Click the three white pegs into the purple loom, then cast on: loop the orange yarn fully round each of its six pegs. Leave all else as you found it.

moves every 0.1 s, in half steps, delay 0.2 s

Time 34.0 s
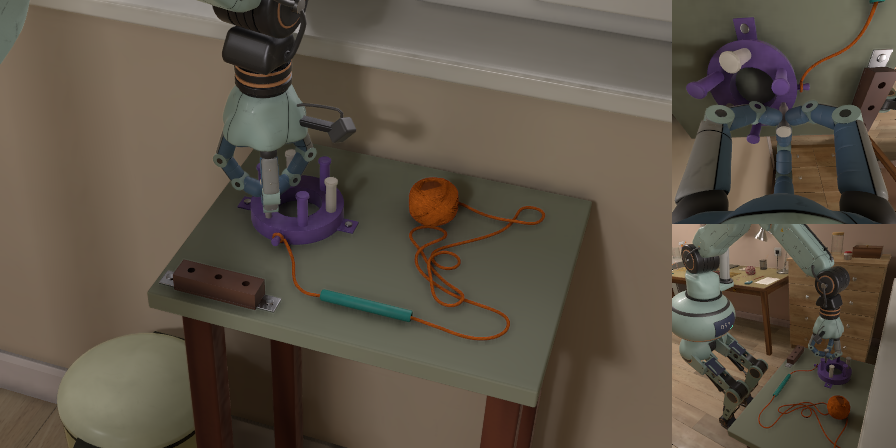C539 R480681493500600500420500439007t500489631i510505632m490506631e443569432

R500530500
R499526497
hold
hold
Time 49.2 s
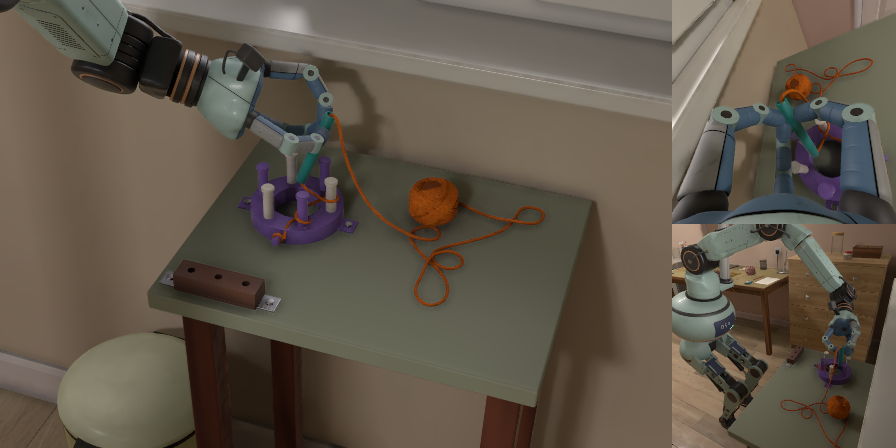C539 R497664506593536496467581451007t500493632i517510632m494503632e424583445

R531500525
R540498509
R540496491
R531494475
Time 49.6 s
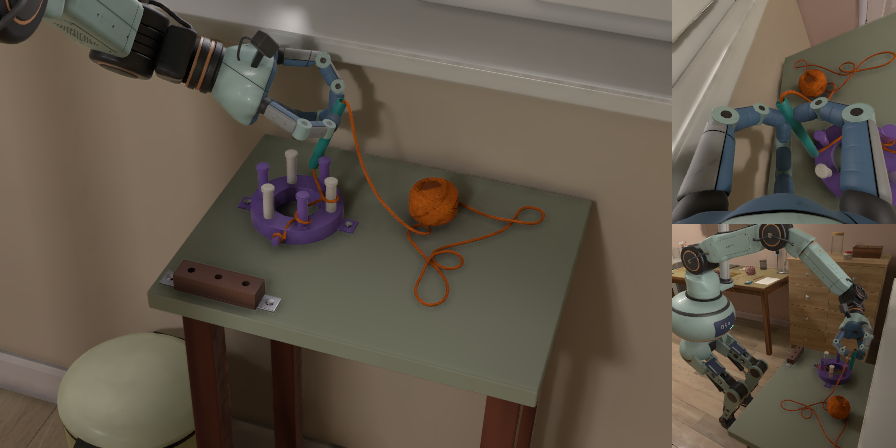C539 R502665513593536496467581451007t500493632i517510632m494503632e426591447

R518496464
R500496460
R486496465
R479498477
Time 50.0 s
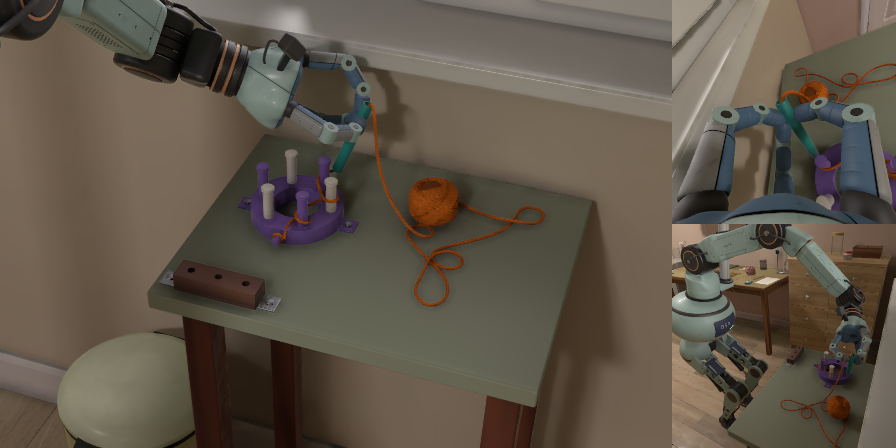C539 R508664508593536496467581451007t500493632i517510632m494503632e429587445

R481500488
R487498495
hold
R500500500
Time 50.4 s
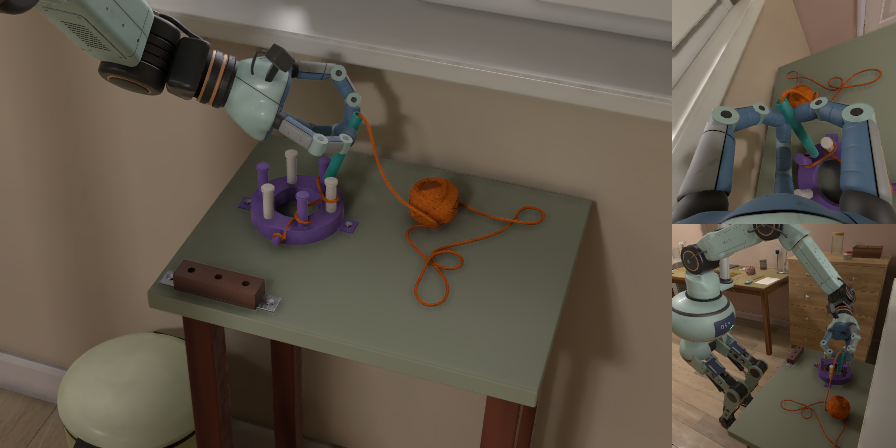C539 R504663503593536497468581451007t500493632i517510632m494503632e428582444

hold
hold
hold
hold
